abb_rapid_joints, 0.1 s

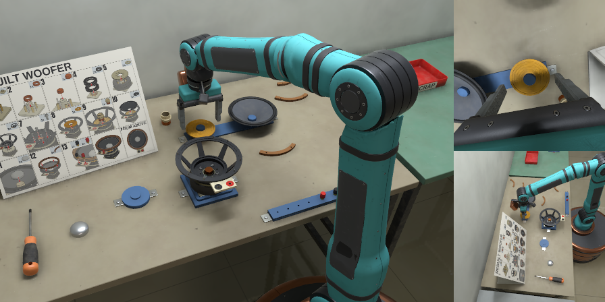R joints -23 4 109 0 68 15, 620 242 56, -1 0 -100, -14 99 0, 99. Camera -450 467 901, 72 -21 -66, -25 -97 3
MoveAbsJ [-23.3,3.9,108.6,0.1,68.1,15.4], vmax, fine, tool0;
g_MoveTo 99.1;

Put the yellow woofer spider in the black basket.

MoveAbsJ [-23.4,3.8,108.9,-0.1,67.5,15.5], vmax, fine, tool0;
